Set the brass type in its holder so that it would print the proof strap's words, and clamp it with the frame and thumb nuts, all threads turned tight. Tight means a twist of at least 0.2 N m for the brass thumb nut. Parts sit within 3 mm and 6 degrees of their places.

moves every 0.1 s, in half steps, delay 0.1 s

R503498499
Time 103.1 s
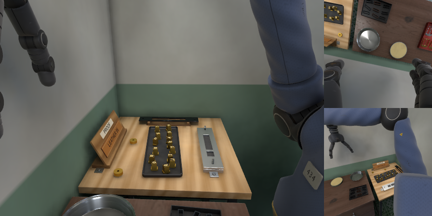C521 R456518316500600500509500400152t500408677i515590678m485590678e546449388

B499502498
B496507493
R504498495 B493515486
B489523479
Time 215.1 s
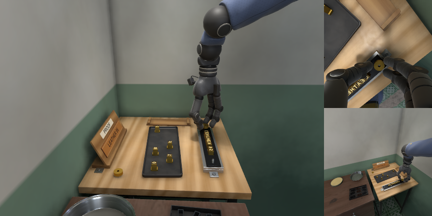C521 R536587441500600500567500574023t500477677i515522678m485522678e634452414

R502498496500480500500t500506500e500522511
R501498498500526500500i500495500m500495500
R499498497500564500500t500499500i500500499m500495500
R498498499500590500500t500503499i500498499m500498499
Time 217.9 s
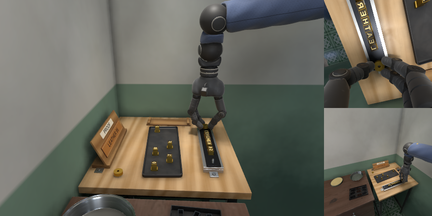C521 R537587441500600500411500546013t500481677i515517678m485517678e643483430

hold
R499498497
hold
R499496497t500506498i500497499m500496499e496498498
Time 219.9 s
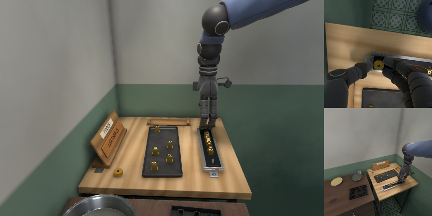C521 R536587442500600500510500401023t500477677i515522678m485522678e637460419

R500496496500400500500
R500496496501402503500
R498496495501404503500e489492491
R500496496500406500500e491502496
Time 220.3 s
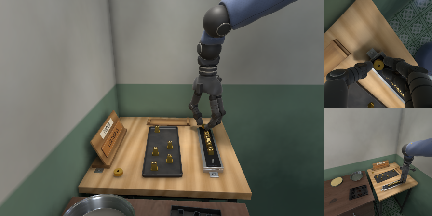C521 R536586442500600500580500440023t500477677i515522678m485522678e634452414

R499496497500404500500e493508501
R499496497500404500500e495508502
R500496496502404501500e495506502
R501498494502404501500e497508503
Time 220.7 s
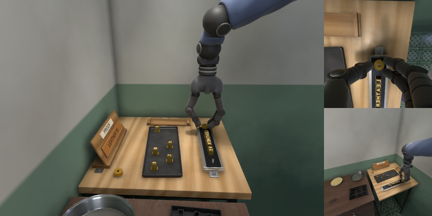C521 R536586441500600500600500507023t500477677i515522678m485522678e634452414

R502500495500404500500e496508505
R502502496500406500500e494510504
R502500496500408500500e496510505
R502500496500424500500t500506500i500494500m500495500e498512505
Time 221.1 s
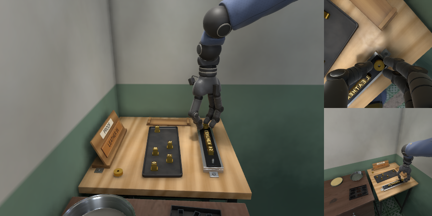C521 R536587441500600500572500570023t500477677i515522678m485522678e634453414

Re500516509
R502498496500508500500t500506500i500494500m500495500
R501498498500552500500t500503499i500498499m500499500
R499498497500582500500t500506497i500496498m500497498
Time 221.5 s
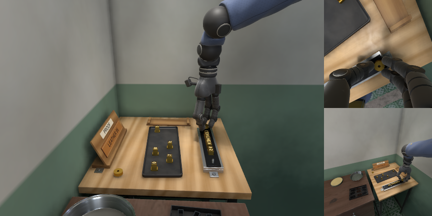C521 R536587441500600500566500575016t500480678i515518679m485519679e635454415

R500498500500598500500t500509496i500494497m500494497
R500498500500602500500t500510496i500492497m500493497
R501496498500604500500m500494498
R501496498500604500500
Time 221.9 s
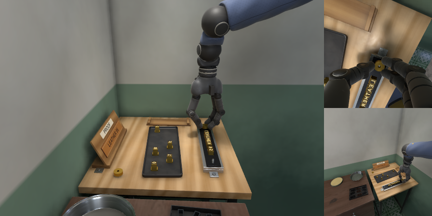C521 R535587441499600500600501503014t500481677i515517678m485518678e639463421

R501496498501604498500e501532513
R501496498501602498500
R501496498500600500500
R503496497500600500500e502532514
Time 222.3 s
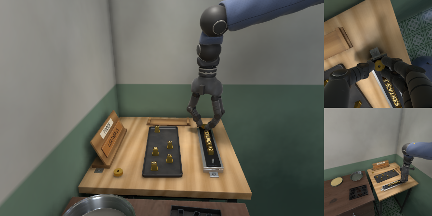C521 R536587442500600500575500434014t500481677i515517678m485518678e640470424

R503496497500600500500
R502496496500600500500e500530511
R502498496500600500500
R502496496500600500500e499526508
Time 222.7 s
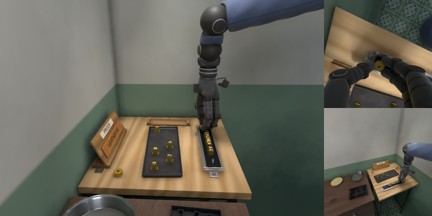C521 R536587442500600501510501401014t500481677i515517678m485518678e642475427

R502496496498600499500
R502496496498600499500
R500496496500600500500e499528508
R501498494500600500500
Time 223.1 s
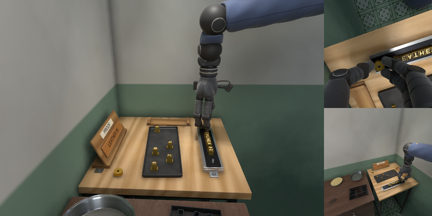C521 R537588442500600500440500420014t500481677i515517678m485517678e643480429

R501496494500600500500e499524506
R500496496500600500500
R500496496500600500500e498522505
R500496496500598500500
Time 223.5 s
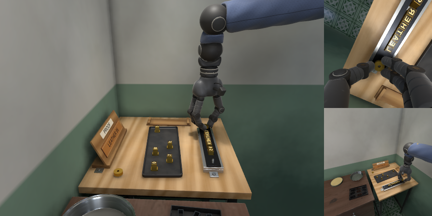C521 R537588442500600500402500481014t500481677i515517678m485517678e644484430

R498496495500596500500e500518504
R498498495500594500500e495488496
R498496495500588500500t500508497i500495498m500496499e489458486
R498494495500556500500t500503499i500498500m500498500e489456484
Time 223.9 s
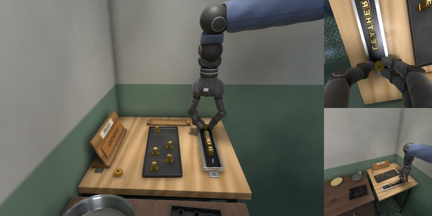C521 R537588441500600500412500548014t500481677i515517678m485517678e643481429

R499494497502516501500t500499500i500501500m500501500e492468488
R500492500502470501500t500498500i500502500m500502500
R501490498500432500500t500497500i500503500m500503500
R503492499500410500500t500497500i500504500m500503500e493480492
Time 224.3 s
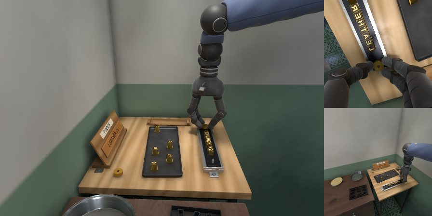C521 R537587441500600500409500541018t500479677i515518678m485519678e642476427

R501496498500402500500e492476490
R500496500500400500500
R500498500500400500500t500500499m500501500e490482489
R500496500500402500500
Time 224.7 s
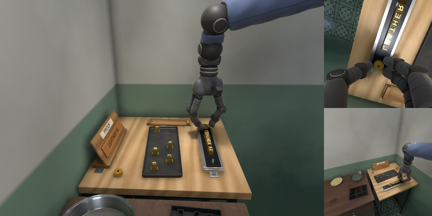C521 R537587441500600500404500471023t500476677i515522678m485521678e641471425

R501494498500400500500e488478488
R499496497500400500500
R498496499502400501500e485474485
R499498497502400501500
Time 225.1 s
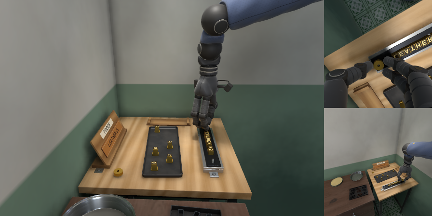C521 R536587442500600500449500414023t500476676i515522678m485522678e640465422

R499494497500400500500
R499496497500398500500e481476483
R499498497500396500500
R497496497500400500500e481472478
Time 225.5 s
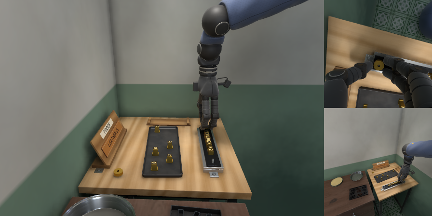C521 R536587442500600500531500405023t500476676i515522678m485522678e636457417

R498496495500402500500
R500494496502404501500
R500496496499404502500e495498498
R501496498499404502500e498510505
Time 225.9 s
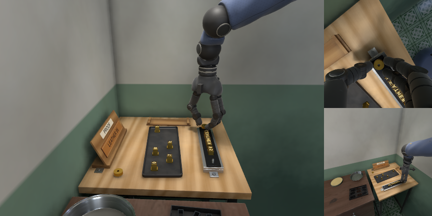C521 R536587442500600500581500441023t500476676i515522678m485522678e634452414

R499498497500404500500e498512505
R500496496502406501500e495508502
R501496494502406501500e495506502
R502498495500404500500e495508502
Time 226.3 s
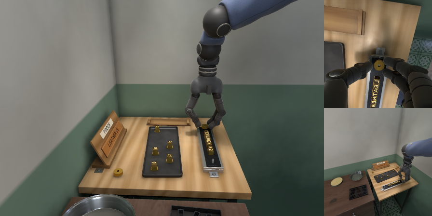C521 R536587442500600500600500508023t500476676i515522678m485522678e634452414

R502500496500404500500e494510504
R502502496500406500500e496510505
R500500496500414500500e496510505
R500500496500444500500
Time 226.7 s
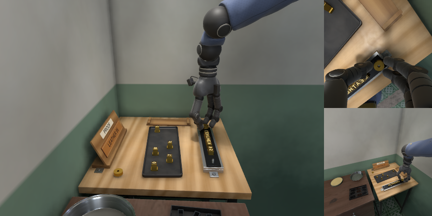C521 R536587441500600500566500576023t500476676i515522678m485522678e634453414

R502498496500478500500
hold
hold
R499496497500504500500t500503500i500496500m500497500e500518509
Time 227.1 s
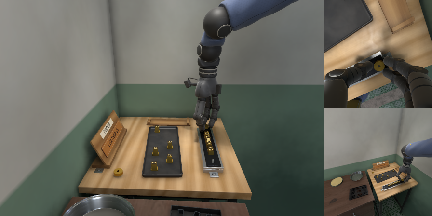C521 R536588441500600500558500582023t500476676i515522678m485522678e634453414

R499496497500514500500t500504500i500495500m500495500e504526515
R501498498500542500500t500504500i500495500
R498498499500572500500t500504500i500501500m500495500
R500498500500594500500t500502499i500498499m500498499
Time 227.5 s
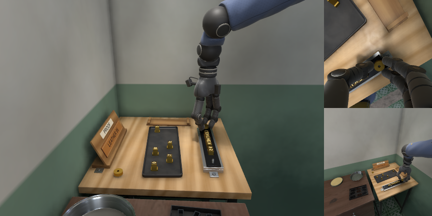C521 R536587441500600500574500567017t500479677i515518678m485519678e635456416

R501498498500602500500t500504498i500495498m500496498
R501498498501604498500t500508497i500492497m500494497e503534517
R501498498501604498500i500493498
R501496498500604500500m500494498
